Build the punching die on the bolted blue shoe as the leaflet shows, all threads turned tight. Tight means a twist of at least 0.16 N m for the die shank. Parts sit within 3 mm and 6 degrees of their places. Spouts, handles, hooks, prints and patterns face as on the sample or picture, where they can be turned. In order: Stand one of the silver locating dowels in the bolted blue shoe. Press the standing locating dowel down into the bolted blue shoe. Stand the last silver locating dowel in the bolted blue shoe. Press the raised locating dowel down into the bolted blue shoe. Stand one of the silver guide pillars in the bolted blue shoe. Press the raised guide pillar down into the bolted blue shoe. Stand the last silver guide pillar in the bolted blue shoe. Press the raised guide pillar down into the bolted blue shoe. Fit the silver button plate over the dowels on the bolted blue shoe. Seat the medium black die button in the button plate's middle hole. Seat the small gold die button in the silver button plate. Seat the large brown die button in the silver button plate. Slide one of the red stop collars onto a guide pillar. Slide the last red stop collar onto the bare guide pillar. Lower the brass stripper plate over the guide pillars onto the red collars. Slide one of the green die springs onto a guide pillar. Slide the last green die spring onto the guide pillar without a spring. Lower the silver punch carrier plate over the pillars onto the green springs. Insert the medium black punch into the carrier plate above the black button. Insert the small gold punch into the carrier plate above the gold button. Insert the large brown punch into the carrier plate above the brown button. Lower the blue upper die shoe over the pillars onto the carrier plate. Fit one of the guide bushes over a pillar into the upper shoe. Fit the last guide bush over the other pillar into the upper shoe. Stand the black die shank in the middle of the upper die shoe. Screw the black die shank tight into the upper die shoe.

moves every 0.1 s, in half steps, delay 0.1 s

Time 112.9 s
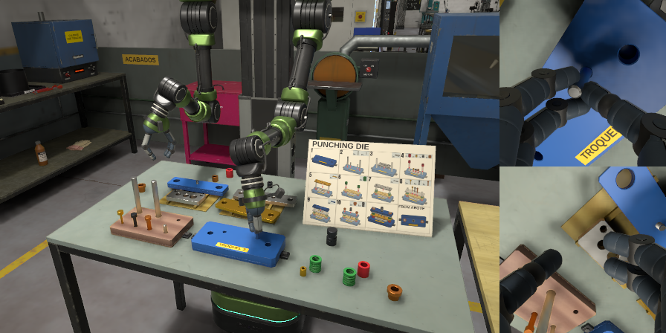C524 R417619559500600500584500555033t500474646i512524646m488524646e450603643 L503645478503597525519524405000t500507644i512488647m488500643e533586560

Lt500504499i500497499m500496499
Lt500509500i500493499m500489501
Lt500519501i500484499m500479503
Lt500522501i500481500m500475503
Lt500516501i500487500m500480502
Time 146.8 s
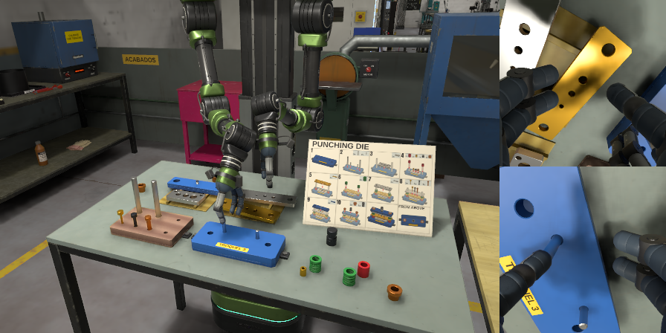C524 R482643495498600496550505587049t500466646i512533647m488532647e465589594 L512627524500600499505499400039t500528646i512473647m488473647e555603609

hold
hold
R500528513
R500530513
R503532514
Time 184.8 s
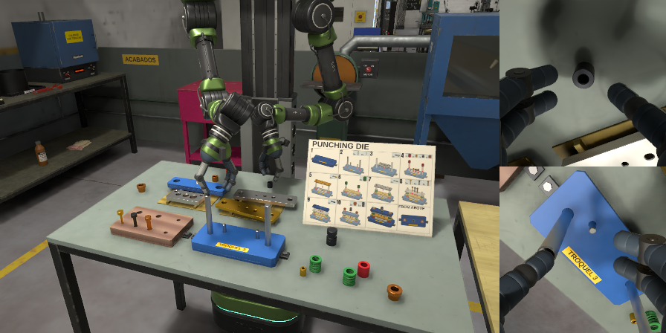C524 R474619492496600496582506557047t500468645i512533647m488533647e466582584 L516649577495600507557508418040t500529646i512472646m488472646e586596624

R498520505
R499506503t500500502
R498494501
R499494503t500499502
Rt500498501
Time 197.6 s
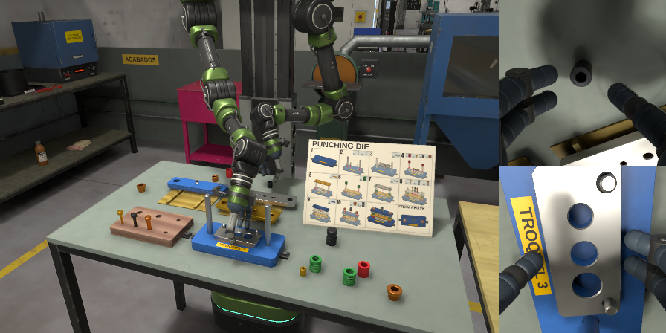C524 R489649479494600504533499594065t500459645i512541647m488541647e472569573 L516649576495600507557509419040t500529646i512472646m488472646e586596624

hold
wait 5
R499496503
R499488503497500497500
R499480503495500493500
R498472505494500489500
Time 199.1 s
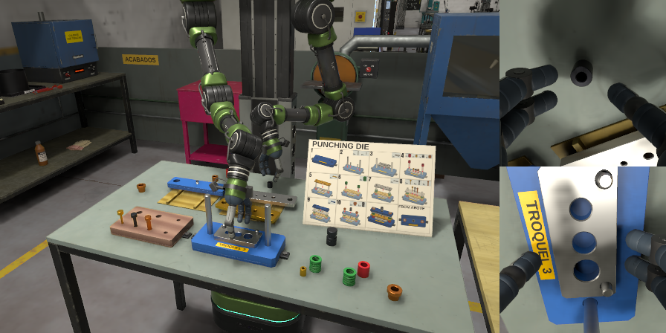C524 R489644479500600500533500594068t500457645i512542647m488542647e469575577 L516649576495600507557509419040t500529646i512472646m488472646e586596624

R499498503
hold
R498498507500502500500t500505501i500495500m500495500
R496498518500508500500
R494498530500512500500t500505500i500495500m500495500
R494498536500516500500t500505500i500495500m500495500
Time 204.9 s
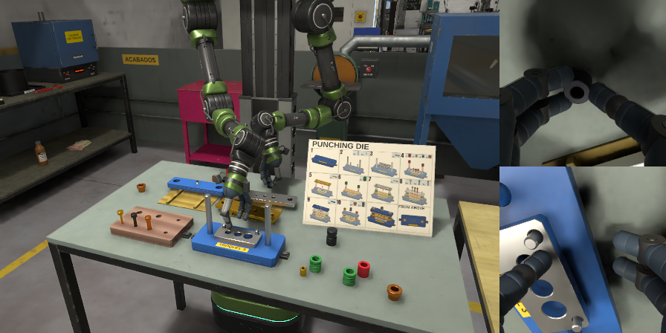C524 R487647494498600495554506584049t500466646i512532647m488532647e468587592 L516656575495600507558509419011t500512644i512484646m488485646e585596624

R496472499
R495454508
R487444539503502497500t500501499 L499500503
R474452575502504499500t500504498
R459464604502506499500t500504498
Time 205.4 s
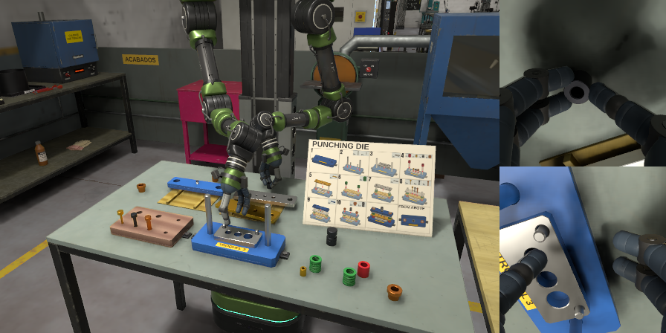C524 R486642495500600499554501584053t500462647i512532647m488532647e467587592 L516656574495600508558510419011t500512644i512484646m488485646e585596624

R450474619502508499500t500503499 L499496503
R438482623502508499500 L497478499
R431488621500510500500 L495454491
R424490619500510500500 L488434468
R419492617501510502500 L482424440
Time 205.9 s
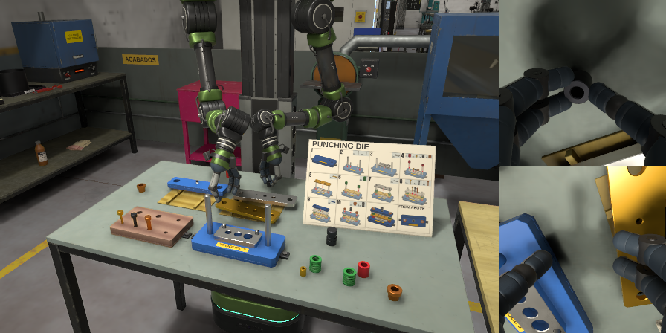C524 R476636517501600500558500581049t500466646i512532647m488532647e459598612 L516653574495600508558509419011t500512644i512484646m488485646e585596624

R415494612503510501500 L474430412t500484493i500516493m500516493
R409494608503510501500 L468440390
R406496603502510499500 L465452376
R402498600500508500500 L465462368
R398500595500508500500 L466470366
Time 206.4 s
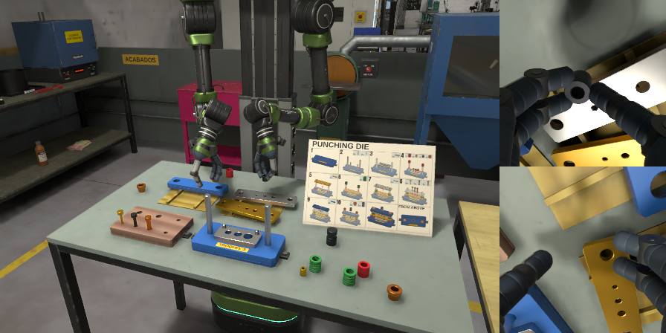C524 R459635540500600500564500577049t500466646i512532647m488532647e451602634 L510640556494600508558510419011t500513644i512485646m488485646e568601620

R395500592501510502500 L466476366
R391500587501510502500 L466480366
R389504581501510502500 L463484364
R386506574501510502500 L463488364
R386510567501510502500 L462490363
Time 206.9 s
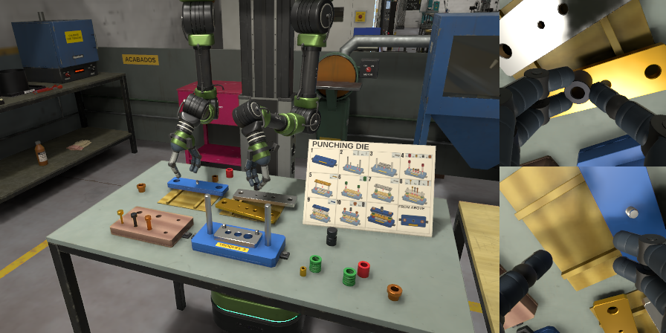C524 R437635558501600500569500572049t500466646i512532647m488532647e449602654 L503635528495600508558510419011t500513644i512485646m488485646e549602602

R395512556501508502500 L465494364
R408514546501506502500 L465496364
R429516532 L466502366
R451518522 L466506367
R473512512 L469510379
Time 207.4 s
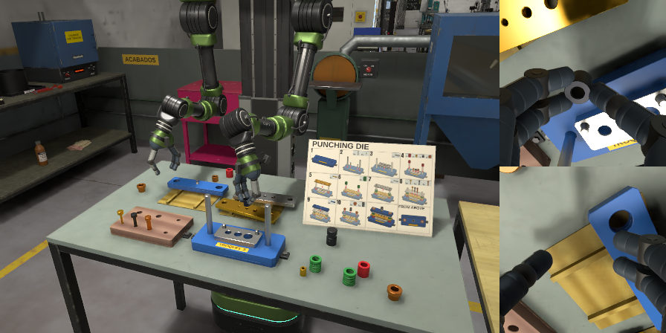C524 R416637569501600500573499569049t500466646i512532647m488532647e456600661 L495635500495600508558510419011t500513644i512485646m488485646e535596579

R488506507 L473512397
R497502503500502500500 L479516425
L486518450497500499500
L492514473
L498508488
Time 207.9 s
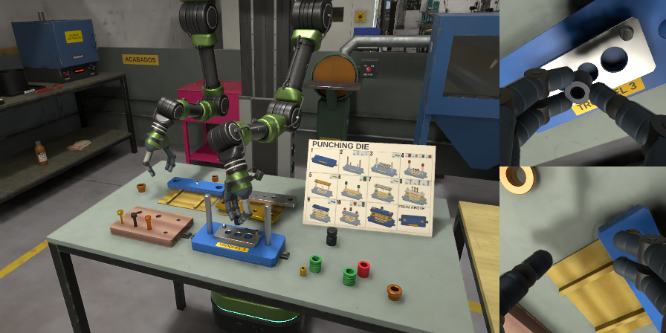C524 R412639570500600500573500568049t500466646i512532647m488532647e457600661 L490638479495600508558510419011t500513644i512485646m488485646e527586563

hold
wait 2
L501498502
hold
L501496504
R503500501 L503496508
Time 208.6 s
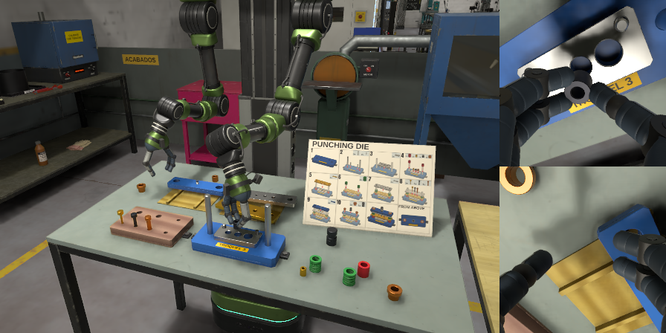C524 R412639570500600500573499568049t500466646i512532647m488532647e457600661 L489639478496600508558509419011t500513644i512485646m488485646e526585562

hold
L503498508
R503500501
hold
hold
hold
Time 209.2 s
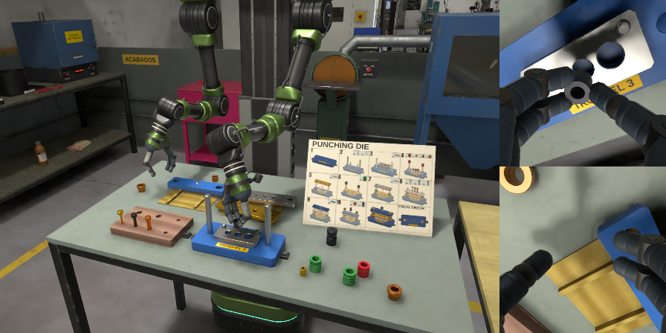C524 R412639570500600500573499568049t500466646i512532647m488532647e457600661 L490639479496600507558509419011t500513644i512485646m488485646e527586563

L503508501501500502500
L503520501
L505528502501500504500
L503528503
L503522501
L503518501
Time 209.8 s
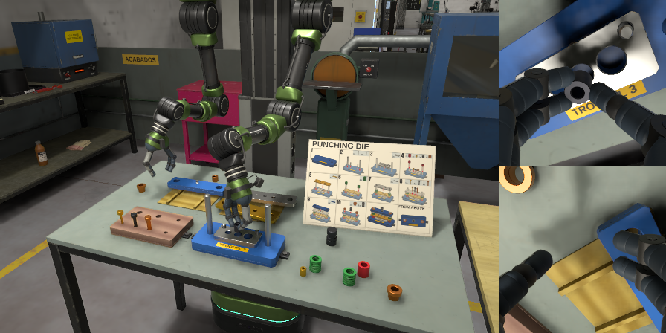C524 R412639570500600500573499568049t500466646i512532647m488532647e457600661 L490643479494599508558510419011t500513644i512485646m488485646e527586563

L503514501
L501512502
L501512502
L501512502
L503506503
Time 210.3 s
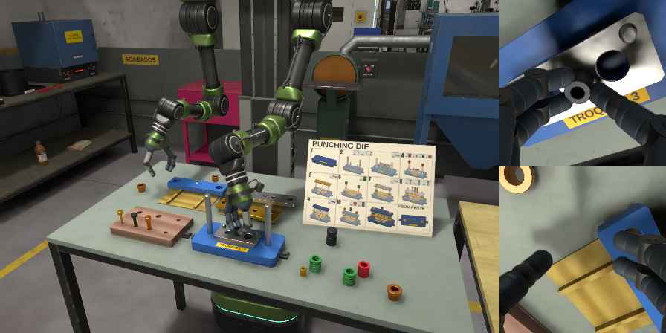C524 R412639570500600500573500568049t500466646i512532647m488532647e457600661 L490646478494599508558510419011t500513644i512485646m488485646e527586563

L503500503
hold
hold
hold
hold
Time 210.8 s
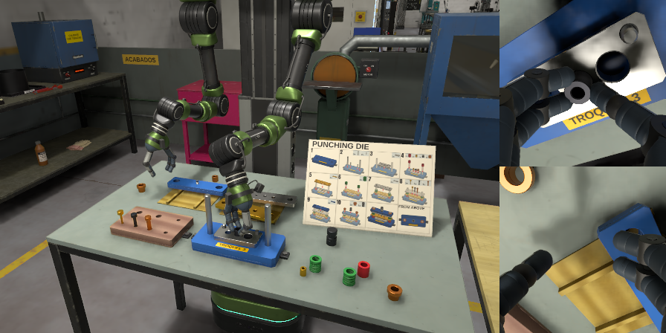C524 R412640570500600500573499568049t500466646i512532647m488532647e457600661 L490646479494599508558510419011t500513644i512485646m488485646e527586563

Lt500492497i500508497m500508497
Lt500499500i500501500m500501500
Lt500501500i500499500m500499500
Lt500502500i500497500m500497500
hold
hold
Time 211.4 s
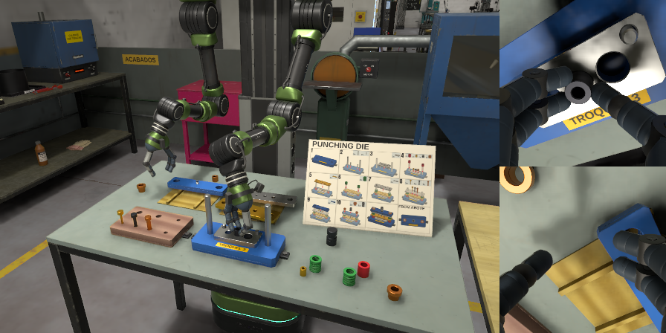C524 R412639570500600500573499568049t500466646i512532647m488532647e457600661 L490646479494599508558510419015t500515645i512483646m488484646e527586563

Lt500501500
Li500501500
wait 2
L501496502
L501490502
L501486502503502501500
L501482502
L501484502t500501500m500501500
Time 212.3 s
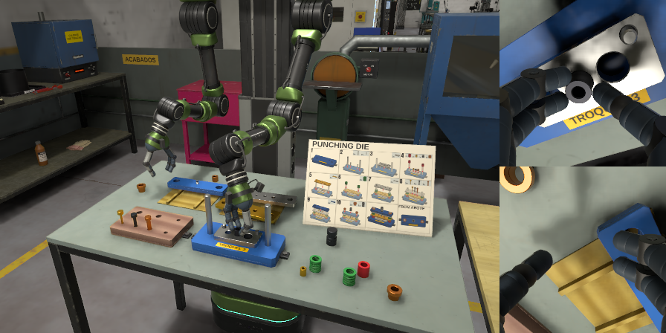C524 R412639570500600500573499568049t500466646i512532647m488532647e457600661 L490645479494599509558511419018t500517645i512483646m488481646e527586563

Lt500502500i500499500m500500501
Lt500503501
L501498502i500498501m500499501
Lm500499500
Lt500501500
Lt500496500i500504500m500505500
Lt500495500i500505500
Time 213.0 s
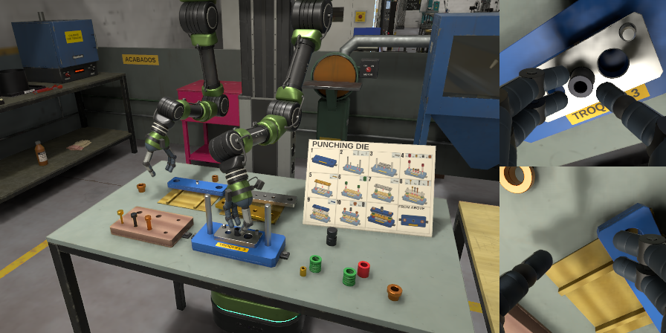C524 R412639570500600500573499568049t500466646i512532647m488532647e457600661 L490644479494599510557511419022t500520646i512481647m488481647e527586562

L501498502500498500500t500495500i500505500m500505500
Lt500495500i500505500m500506500
Lt500495500i500505500m500505500
Lt500499500i500505500m500505500
Li500505500m500506500
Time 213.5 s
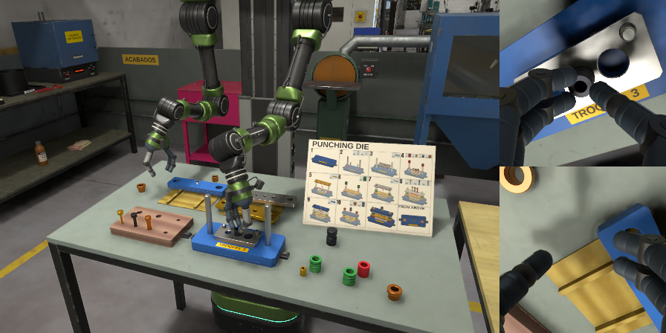C524 R412639570500600500573499568049t500466646i512532647m488532647e457600661 L490643479494599509558511419009t500514646i512488647m488488647e527586562

L501502504t500495498i500502499m500503499
L503506501t500491496i500505497m500505497
L503512501t500491497m500505497
L503516503i500505498
L504520505t500494498i500505498m500506498
L505524507500500500500t500493498i500506498
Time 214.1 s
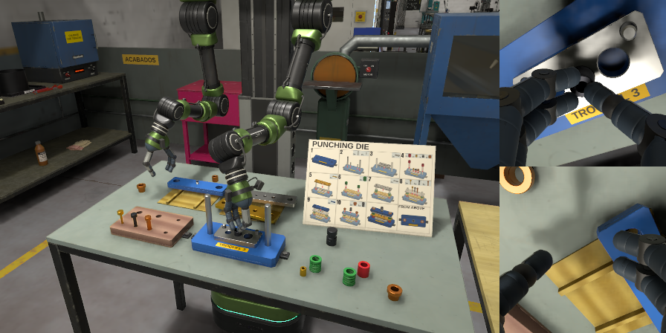C524 R412639570500600500573500568049t500466646i512532647m488532647e457600661 L490644479493599509558511419003t500510644i512489646m488490647e527586562

L505528507i500507497m500508497
L507530508t500492497i500508497
L507532508i500509497m500510497
L507532508t500491496i500510496m500510496
L505536507
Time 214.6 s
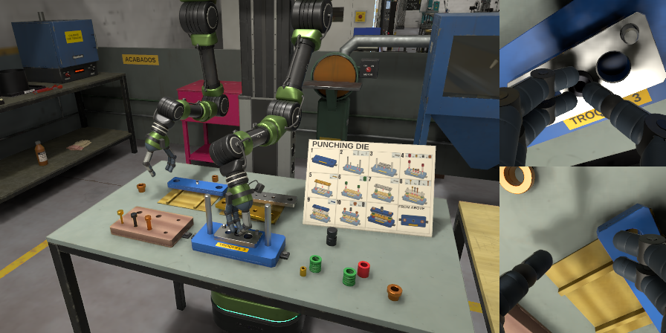C524 R412639570500600500573500568049t500466646i512532647m488532647e457600661 L490646479493599508558511419003t500508644i512488647m488489647e528586563

L505540507t500490496i500512495m500512495
hold
hold
hold
L503528508m500514495
L502518506t500498499i500507497m500508497
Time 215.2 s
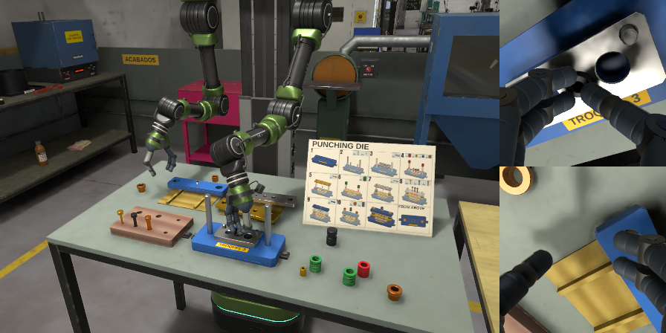C524 R412639571500600500573500568049t500466646i512532647m488532647e457600660 L490647478493599508558510419003t500507642i512487647m488487647e527586562

L502506506t500510502i500496499m500496499
L499492504t500518503i500489500m500488500
L500474500t500520504i500486501m500486500
L503456490t500519503
L512450462500504500500t500507501i500495500m500495500
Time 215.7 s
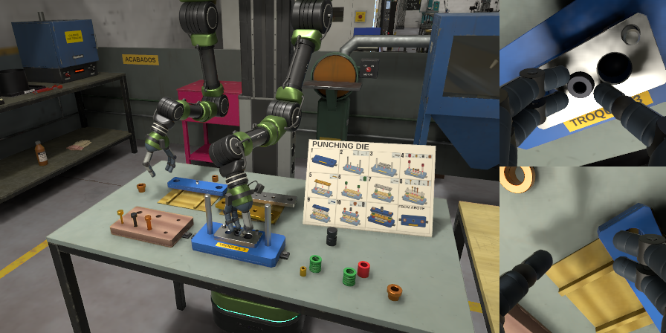C524 R412640570500600501573499568049t500466646i512532647m488532647e457601660 L490646479494599509558511419026t500521645i512479647m488479647e527586562

L522460432500508500500t500501500i500499500m500499500
L538476405497514499500
L553488393497516499500
L572498395497516499500t500499500
L586504404498516501500
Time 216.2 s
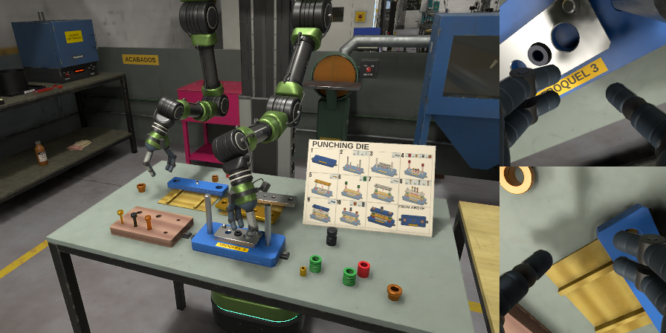C524 R412639570500600500573500568049t500466646i512532647m488532647e457600661 L495639465495599509552511416036t500528646i512474647m488474647e527579552

L601510421498516501500
L611514438497516499500
L618518457496516499500
L618524472496516499500
L608526488497514499500
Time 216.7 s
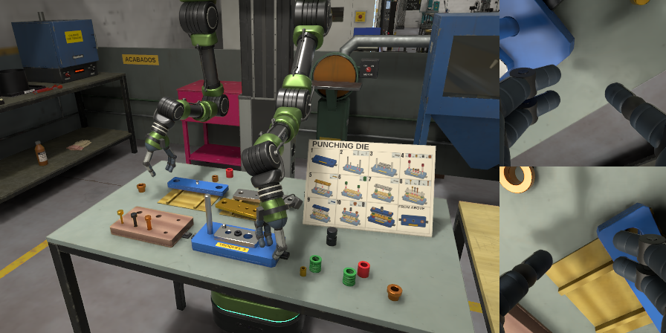C524 R412639570500600500573500568049t500466646i512532647m488532647e457600661 L512641449496599510543510411036t500527646i512474647m488474647e534571541

L593526498497512499500
L568528505
L545524507498506501500
L524516506
L513508506
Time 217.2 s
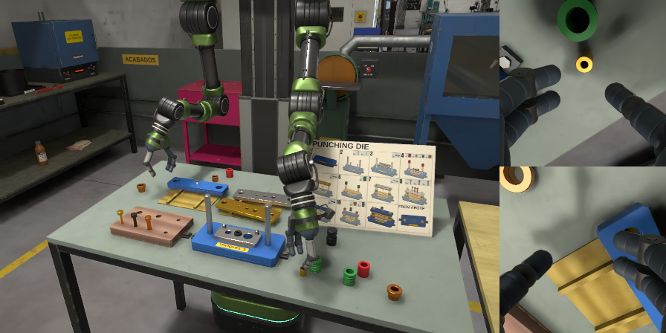C524 R413639570500600500573500568049t500466646i512532647m488532647e457600661 L532647447497600508535509407036t500527646i512474647m488474647e543575543

L503502503500500500500
hold
hold
hold
L501506504t500494500i500506500m500505500
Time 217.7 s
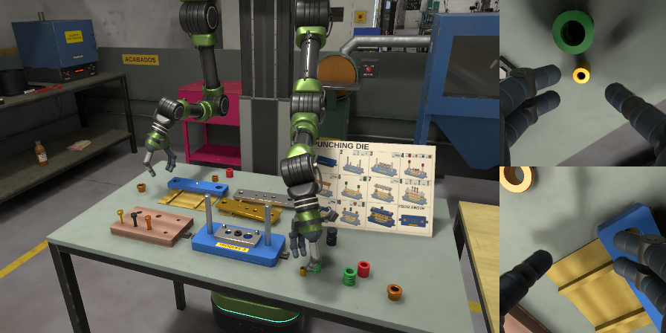C524 R412639570500600500573500568049t500466646i512532647m488532647e457600661 L534649447497600508535509407036t500527646i512474647m488474647e544575543

L499516504
L499526504t500494500i500506500m500505500
L499530504499500498500t500494500i500506500m500505500
L501528502t500494500i500506500m500505500
L501524502t500494500i500506500m500505500
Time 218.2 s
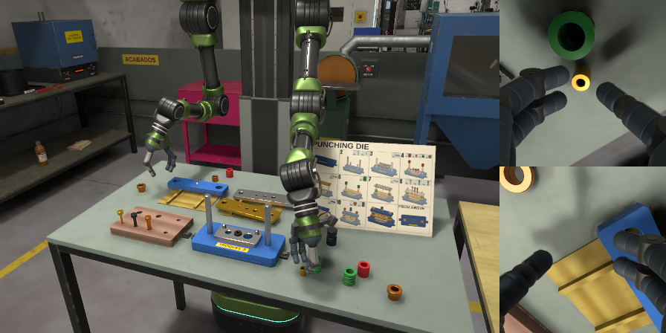C524 R412639570500600500573500568049t500466646i512532647m488532647e457600661 L534653447497600508535509407021t500519646i512482647m488481647e543575542

L501518502t500494500i500506500m500505500
Lt500494500i500506500m500505500
L501506502t500494500i500506500m500505500
Lt500498499i500503499m500502499
Lt500494497i500505497m500505498
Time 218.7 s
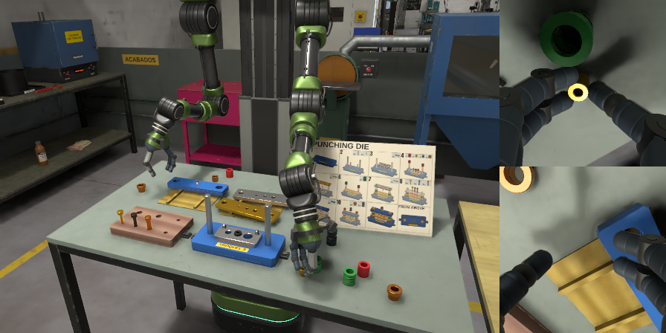C524 R412639570500600500573500568049t500466646i512532647m488532647e457600661 L534656447497600508535508407008t500512646i512488648m488486647e543573541

Lt500491495i500508496m500508497
Lt500489495i500509496m500509497
hold
L495488504
L489468504
L467452502500498500500
